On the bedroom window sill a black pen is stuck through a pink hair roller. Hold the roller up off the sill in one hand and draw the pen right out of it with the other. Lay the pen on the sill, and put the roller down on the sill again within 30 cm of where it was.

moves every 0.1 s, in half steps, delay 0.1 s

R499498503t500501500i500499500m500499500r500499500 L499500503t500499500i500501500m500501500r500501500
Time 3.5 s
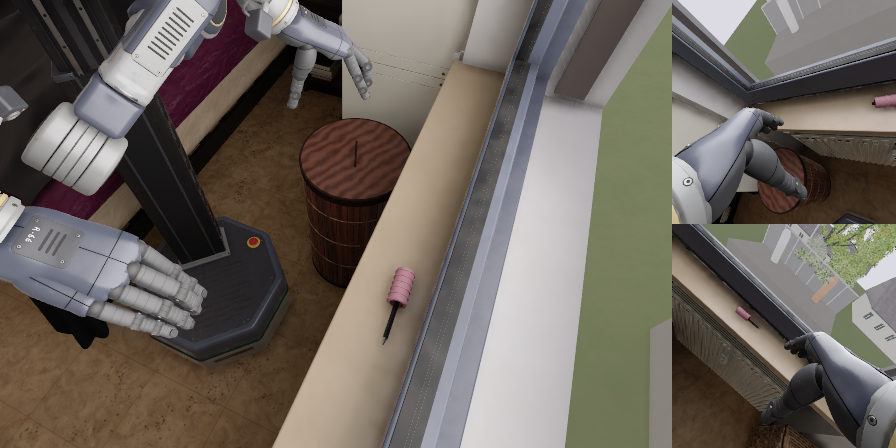C556 R445599298507600504598494479096t515488623i521606624m504606625r487607622l472604602e366607313 L494605383503600497402502482096t515512623i521394624m504394625r487393622l472396602e413593345

R510508502499502498500t500509501i500491501m500491500r500491500l500493504 L505508491499504498500t500491501i500509501m500509500r500509500l500507504
R526524503497504495500t500512501i500487501m500488500r500488500l500491505 L515520471496510495500t500488501i500513501m500512500r500512500l500509505
R544540503496506491500t500515501i500486501m500488500r500488500l501491504 L525534450493516495500t500485501i500514501m500512500r500512500l501509504
R558550505494508487500t500513500i500488500m500488500r500488500l501490504 L533546435492520493500t500487500i500512500m500512500r500512500l501510504
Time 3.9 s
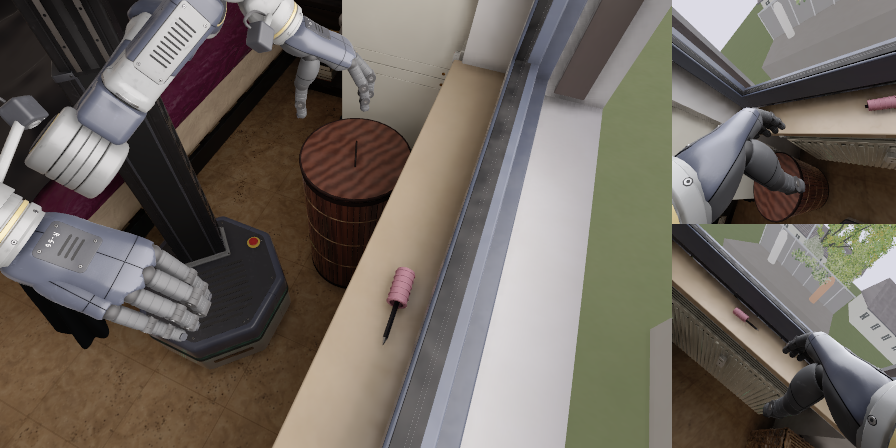C556 R449602298510599503597491477082t515498624i521594625m504596625r487596622l472597606e367609314 L496608379505600495401504487082t515502624i521406625m504404625r487403622l472403606e412596345

R565554506494510487500t500512500i500489500m500488500r500488500l500492502 L539550428490522489500t500488500i500511500m500512500r500512500l500508502
R567556506493510486500t500506500i500497500m500490500r500490500l500491502 L538550426489524490500t500494500i500504500m500510500r500510500l500509502e491540518
R567556506493510486500t500504500i500496500m500495500r500495500 L538548426489524490500t500496500i500504500m500505500r500505500e496534515
R567556506493510486500t500502500i500498500m500501500r500498500l500497500 L538548426489524490500t500498500i500502500m500499500r500502500l500503500e502538514
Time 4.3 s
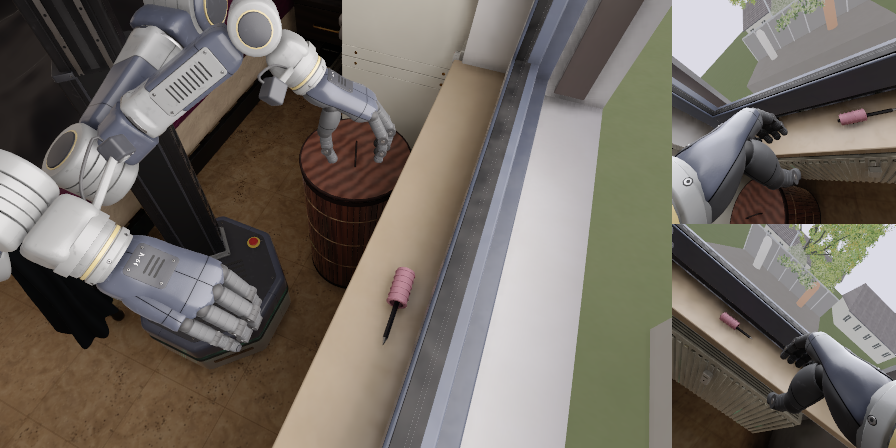C556 R464615298520598498594481471058t515511624i521584626m504583625r488583622l472586609e370617319 L505620362509599487401510504057t515489624i521417626m504417625r488417622l472414609e410605349

R566556504493510486500t500507500i500495500m500500499 L538552426489524490500t500493500i500504500m500500499r500501500e510542515
R564556505493510486500t500501500i500499500m500498500 L538552426489524490500t500499500i500501500m500502500e514542515
R563558506493510486500t500505500i500497500m500496500 L538554426490524489500t500495500i500503500m500504500e519544516
R563560506493510486500t500498500i500501500m500499501 L537556429490524489500t500502500i500499500m500501501e521544516
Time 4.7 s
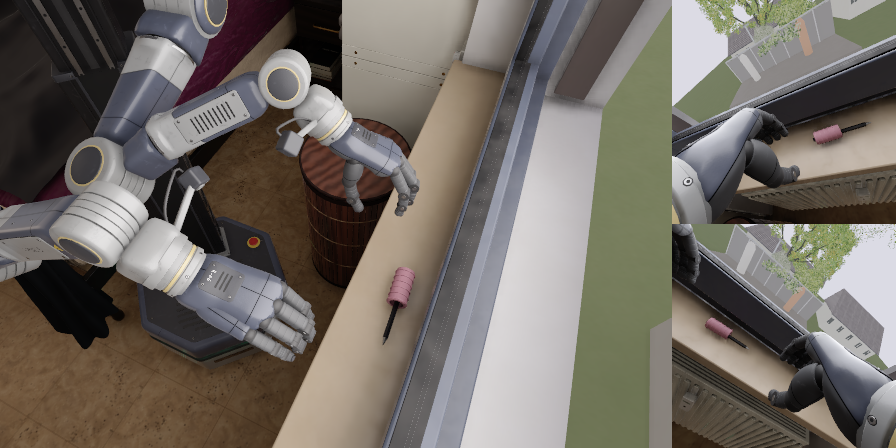C556 R480627299529595491589470465051t515515624i521580626m504582625r488582622l472584609e373623325 L514631345513597477404517521051t515485624i521420626m504419625r488418622l472416609e412614352

R554556505494510487500t500498500 L533552440489522492500t500502500e523540516
R540546505495508489500m500501500 L524546453492518493500m500499500e519534517
R524530504497504493500 L515530471495512494500
R509514500498502496500 L505512487
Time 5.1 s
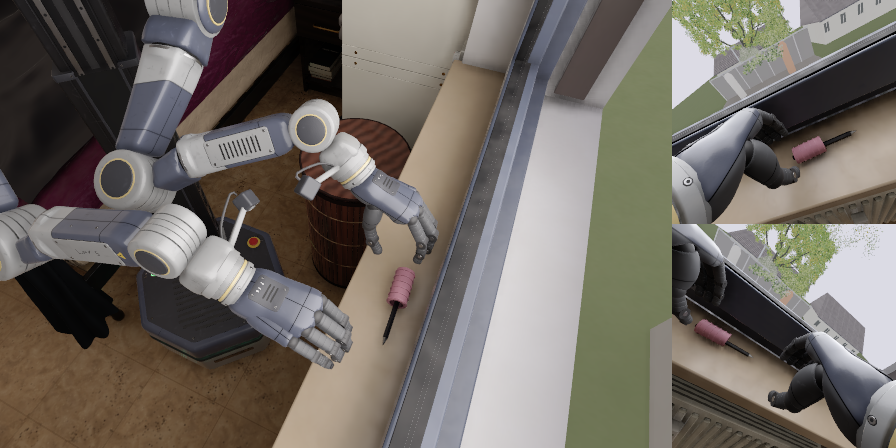C556 R490638299536592486584462461052t515514624i521581626m504581626r488582622l472584609e377626331 L520642333514594470409524533052t515486624i521419626m504419626r488418622l472416609e417623356

R500502500 L500502496
L497498499499500498500
hold
hold
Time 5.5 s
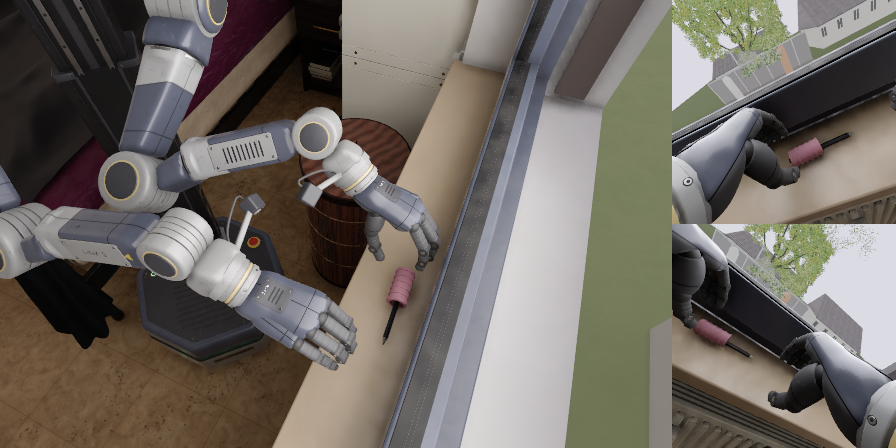C556 R492640299537592485583460461053t515513624i521581626m504581625r488582622l472584609e378627332 L521644331515594468410526535053t515487624i521419626m504419625r488418622l472416609e417624357

hold
hold
hold
R495498503 L496496502
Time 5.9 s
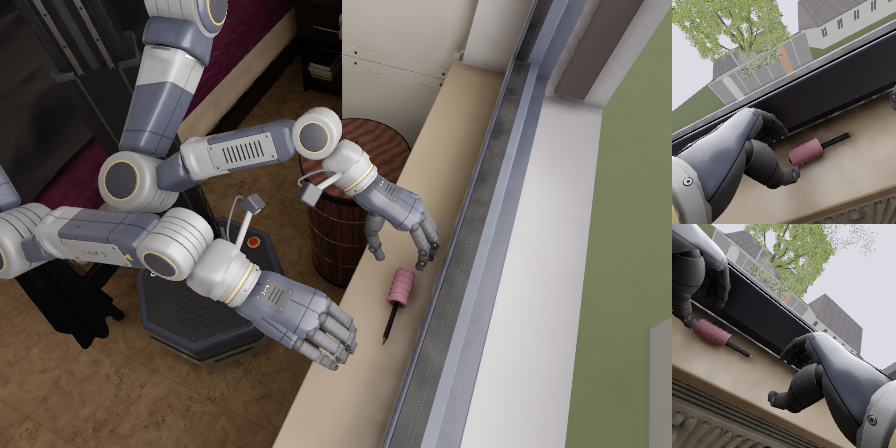C556 R492640299537592485583460461053t515513624i521581626m504581625r488582622l472584609e378627332 L521644331515594468410526535053t515487624i521419626m504419625r488418622l472416609e417624357

R495496503
hold
L496498502
R498498501
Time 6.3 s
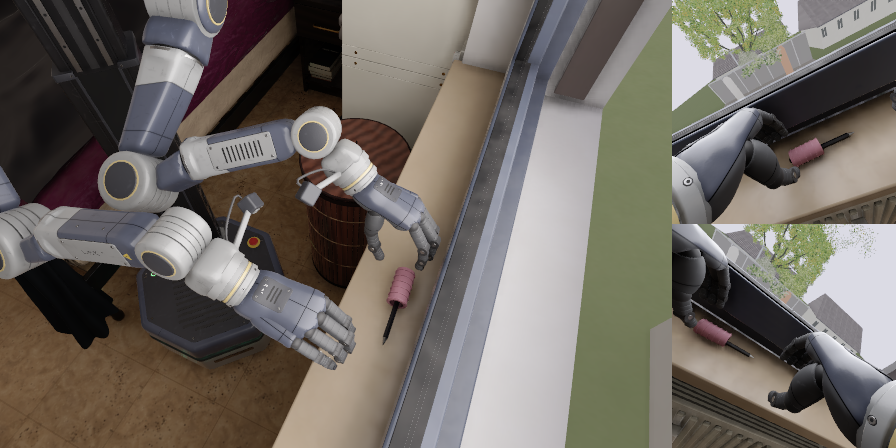C556 R491640299537592485583460461053t515513624i521581626m504581625r488582622l472584609e377627332 L521643331515594468410526535053t515487624i521419626m504419625r488418622l472416609e417624357

L497502499t500496500i500504500m500504500r500504500l500504500
L498518487t500495500i500502500m500501500
L499534479t500497500i500503500m500503500
L500540476t500497500i500502500
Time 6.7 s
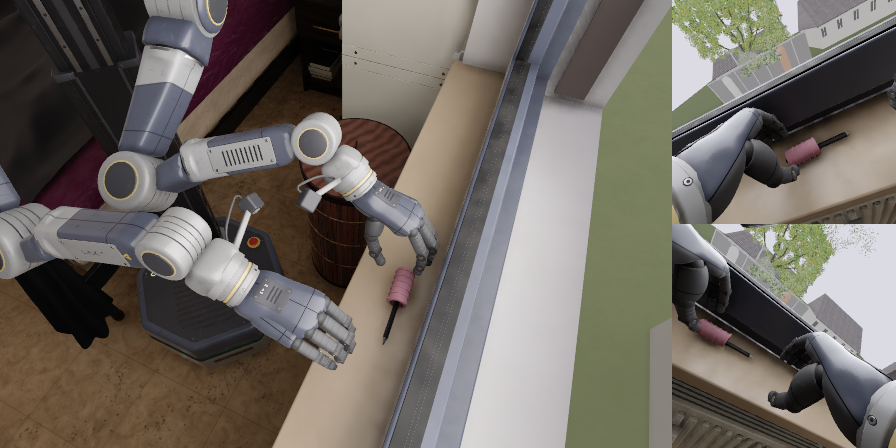C556 R491640299537592485583460461053t515513624i521581626m504581625r488582622l472584609e377627332 L521646329515594468410526535047t515483624i521421626m504421625r488422622l472420609e417625357

L500538478t500493499i500505499m500503499r500506500l500505500
L499528485t500496500i500506500m500505500r500505500
L499520494t500496500i500505500r500505500l500504500
L499510498t500497500i500504500m500504500r500505500l500505500
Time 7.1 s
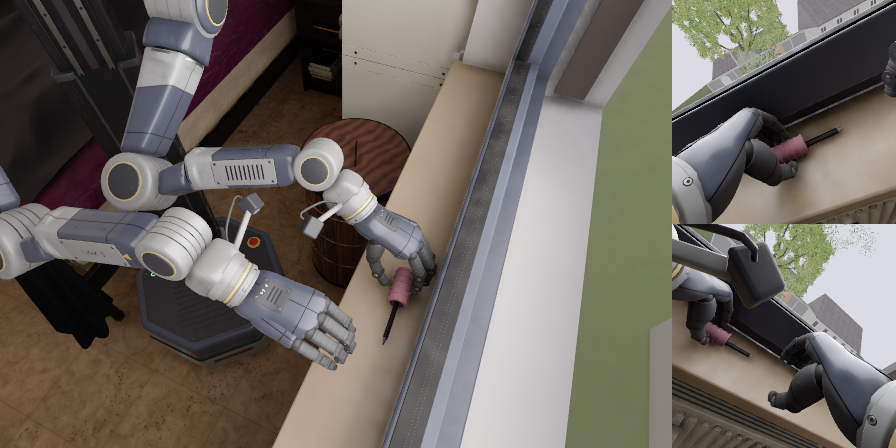C556 R492640299537592485583460461053t515513624i521581626m504581625r488582622l472584609e377627332 L521654325514594468410526535037t515478624i521427625m504425625r488427622l472425609e416627360

Lt500497500i500505500m500505500r500505500l500505500
Lt500497500i500505500m500505500r500505500l500505500
Lt500497500i501500500m500505500r500499500l500505500
Rt500505500i500495500m500495500r500495500l500495500 Lt500501500i500499500m500505500r500498500l500505500
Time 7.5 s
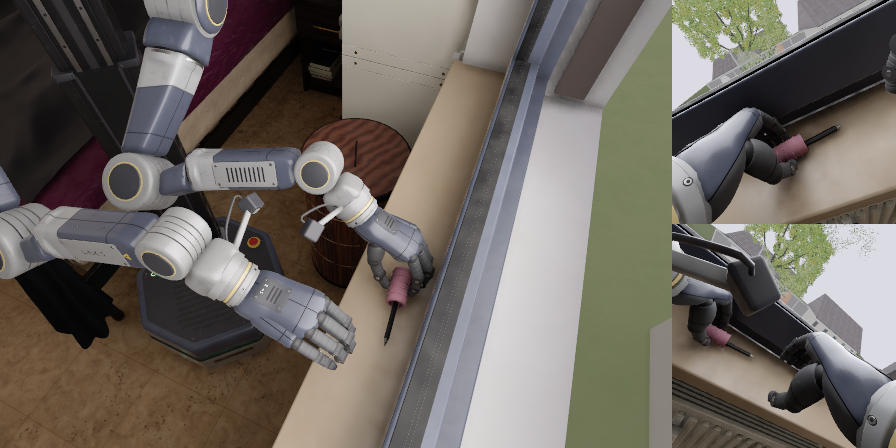C556 R491640299537592485583460461053t515513624i521581626m504581625r488582622l472584609e377627332 L522655325515594468410526535029t515476624i521431626m504431625r488432622l472430609e416628360

Rt500512500i500488500m500488500r500488500l500488500 Lt500498500i500503500m500500499r500501500
Rt500512500i500488500m500488500r500488500l500489500 L498494501t500494499i499506499m500501499r500501500
R498496501t500510500i500494500m500490500r500489500l500490500 L498482501t500489498i500507499m500502499r500502499e503488488
Rt500503500i500495500r500495500l500495500 L498466505499504503500t500489497r500502499e510482480
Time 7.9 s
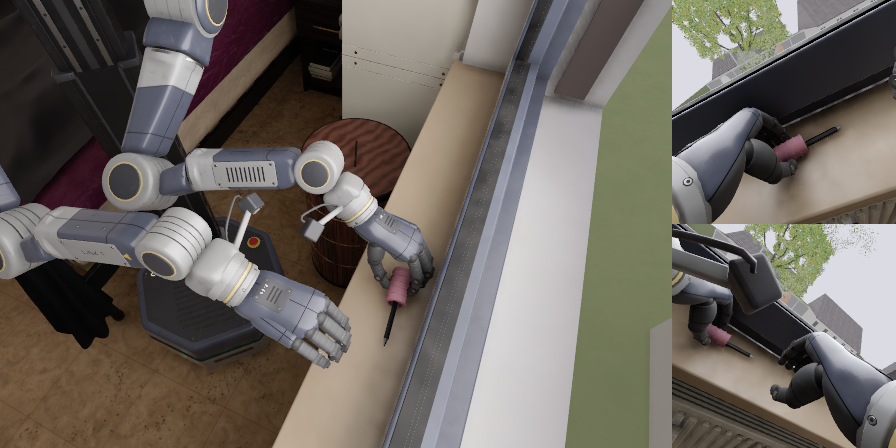C556 R492640299537592485583460461033t515523625i521571626m504571625r488572622l472573609e377627332 L521655324514594469410526535029t515475624i521432626m504431625r488432622l472434609e416628360

R498496501t500503500m500497500r500497500l500497500 L497448512498512510500t501489497i500507498m500504499l500502500e532476469
R500496500t500503499i500495499 L499438516498518514500i499508498r500501500e553468462
Rt500500499i500499500 L500444518498518514500
R498496501501500497500t500501500 L499456516497514512500
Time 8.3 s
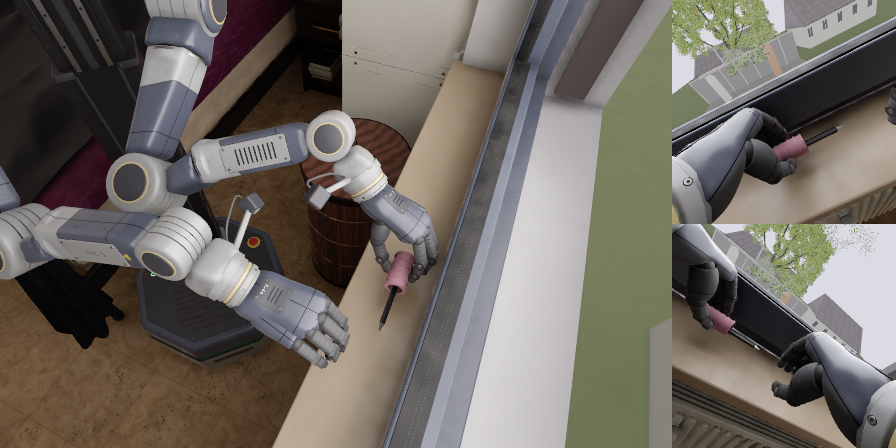C556 R492639299537592485583460461022t515528624i521565625m504566625r488566622l472568609e378627332 L521643327504594467412519543026t516474624i521432626m504432625r488432621l472436609e422623354

Ri500501500 L496474511498508505500
R496498502500500500500 L495490504499504503500
hold
L498498501500500500500
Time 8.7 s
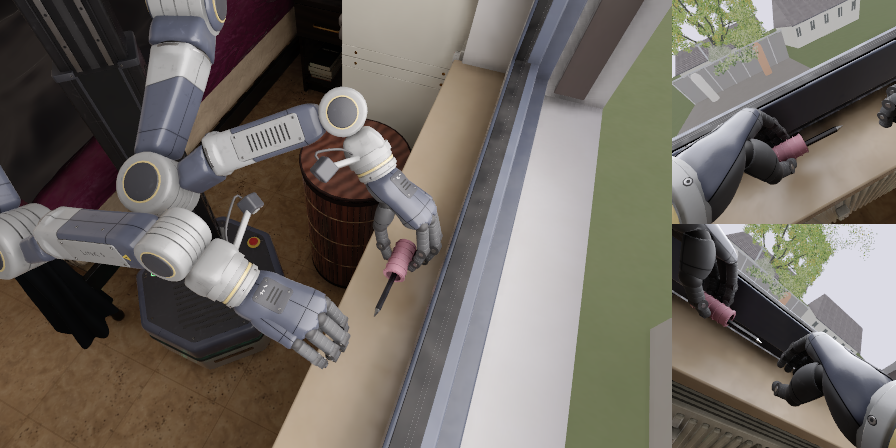C556 R492639299538592486583460461022t515528624i521565625m504566625r488566622l472568609e378627332 L521639328498594465414516548026t516474624i521432626m504432625r488432621l472436609e428619350

hold
hold
hold
Re495490485
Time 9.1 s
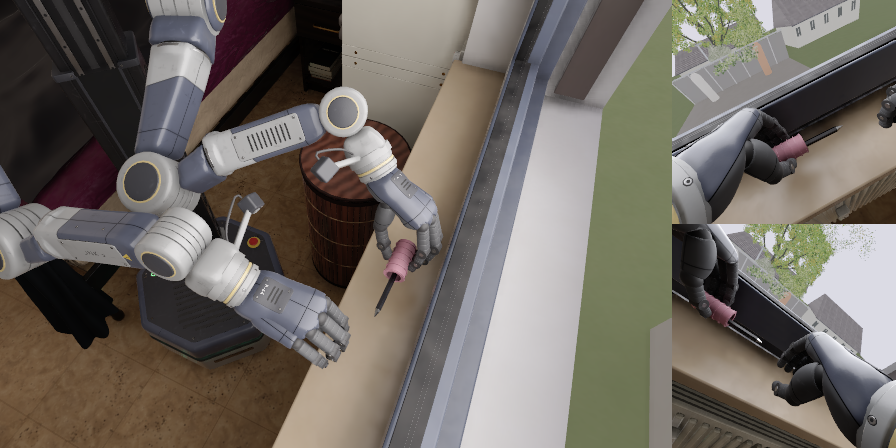C556 R492639299537592486583460461022t515529624i521565625m504566625r488566622l472568609e378627332 L521639328498594466414516548026t516474624i521432626m504432625r488432621l472436609e429619350

Re490480474
Re489478472
Re490476474
R503498501e496474478
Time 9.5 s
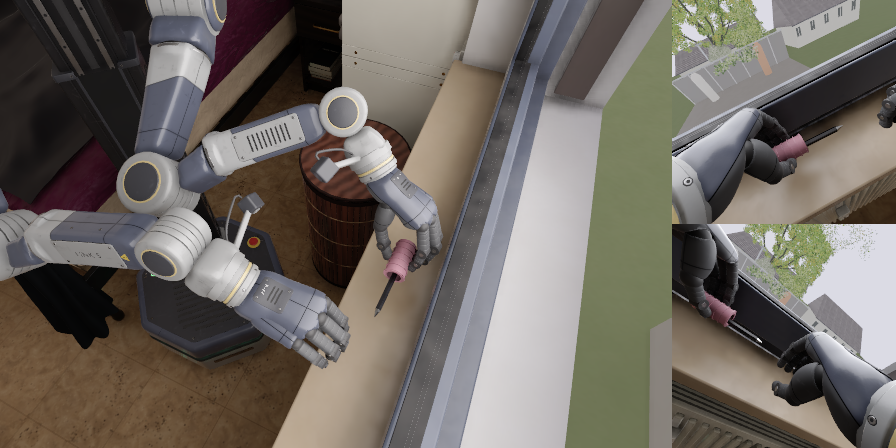C556 R492639299537592485583460461022t515529624i521565625m504566625r488566622l472568609e376624328 L521639328498594466414516548026t516474624i521432626m504432625r488432621l472436609e429619350

R525492501e520468490
R549490505500502500500e549464510
R561488526500504500500e560464524
R561492544e559468531
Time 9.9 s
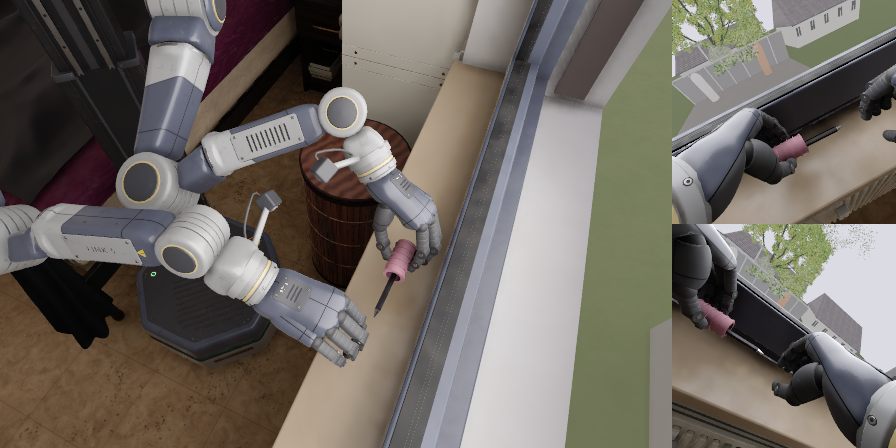C556 R500638300537592485583460460022t515529624i521565625m504566625r488566622l472568609e380617326 L521639328498594466414516548026t516474624i521432626m504432625r488432621l472436609e429619350

R551498551499502498500e550474529
R539504548e536474520
R518504529e522478505
R503500510e505480493 Lt500490498i500508498
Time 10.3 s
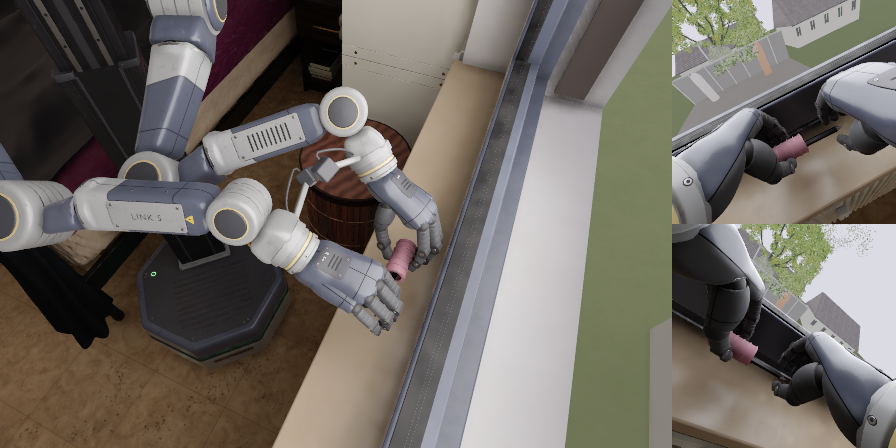C556 R511638310537592485582460459022t515529624i521565625m504566625r488566622l472568609e391610332 L521639328498594466414516548026t516474624i521432626m504432625r488432621l472436609e429619350

R496498500500502500500e499482489
R500500504t500505500i500495500m500495500r500495500l500495500e505486497
R507504514e510492506
R510504520t500505500i500495500m500494500r500494500l500494500
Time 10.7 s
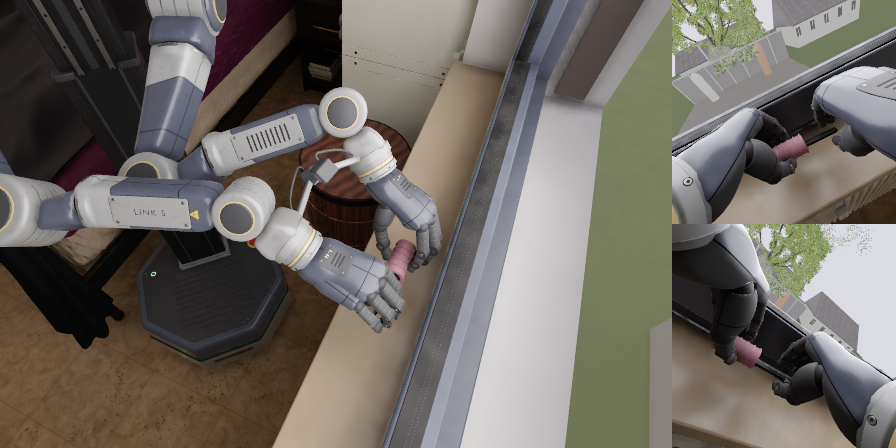C556 R511639311537592484582460458017t515531624i521563625m504563626r488563622l472565609e392607330 L521639328498594466414516548026t515474624i521433626m504432625r488432621l472436609e428619350

Rt500504500i500495500m500494500r500494500l500494500
Rt500504500i500495500m500495500r500494500l500494500
Rt500504500i500495500m500494500r500494500l500494500
Rt499500500i500495500m500499500r500494500l501494500
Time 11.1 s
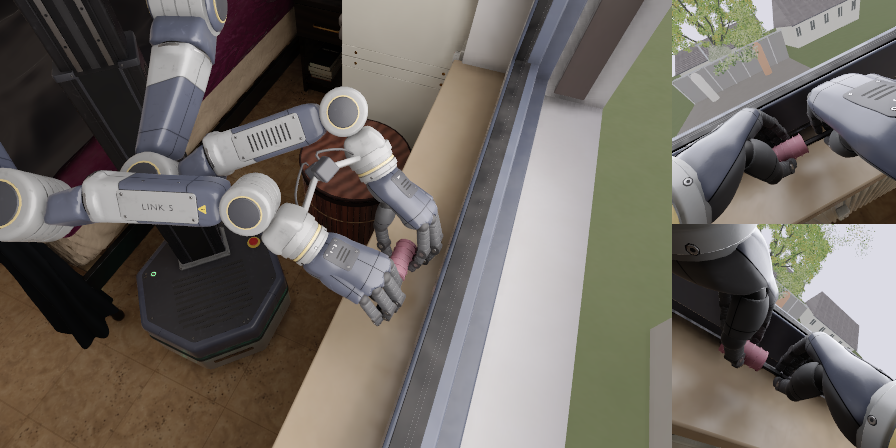C556 R513640313537592484582460458007t515535625i521558626m504557626r488557622l472559609e393606332 L521639328498594466414516548026t515474624i521433626m504432625r488432621l472436609e429619350

Rt500503499i500499499m500499499l501495500
Rt500508497i500497498m500498498
R494498496i500498499
R488498484r500499500
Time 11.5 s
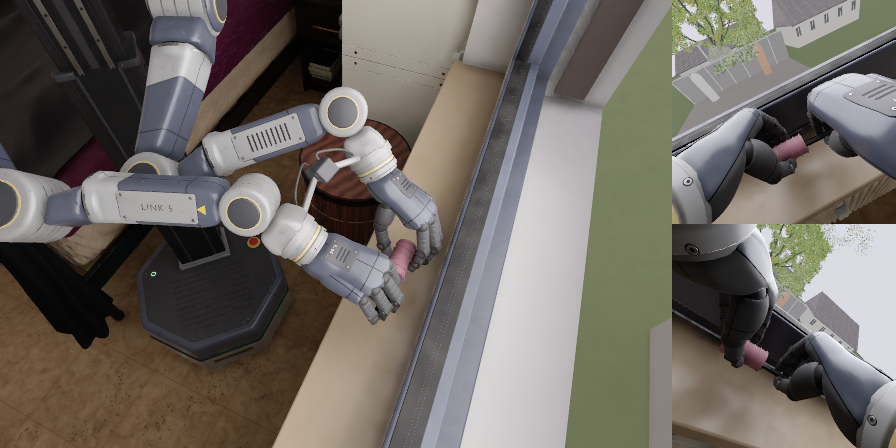C556 R513640312537592484582460458005t515536624i521556625m504556625r488551622l473552610e393606332 L521639328498594466414516548026t515474624i521433626m504432625r488432621l472436609e429619350

R480496467t500506499i499496499m500497499
R471496449
R465496441
R464496439
